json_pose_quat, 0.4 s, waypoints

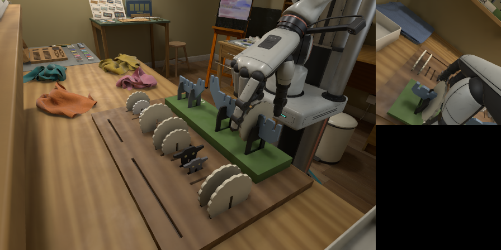R 518 265 143, 0 2 -100, 100 1 0, 83, tips 21 -5 177, 21 136 178, 9 62 94, -14 59 83, -32 58 74. Camera 912 583 405, -45 -72 -52, -86 52 3
{"arm": {"position": [0.518, 0.265, 0.143], "rotation": [0.007, -0.704, -0.710, -0.010], "gripper": 0.083, "thumb": [0.021, -0.005, 0.177], "index": [0.021, 0.136, 0.178], "middle": [0.009, 0.062, 0.094], "ring": [-0.014, 0.059, 0.083], "little": [-0.032, 0.058, 0.074]}}

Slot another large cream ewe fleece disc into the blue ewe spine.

{"arm": {"position": [0.518, 0.265, 0.153], "rotation": [0.012, -0.704, -0.710, -0.013], "index": [0.021, 0.138, 0.178], "middle": [0.009, 0.062, 0.105], "ring": [-0.014, 0.057, 0.092], "little": [-0.030, 0.056, 0.084]}}
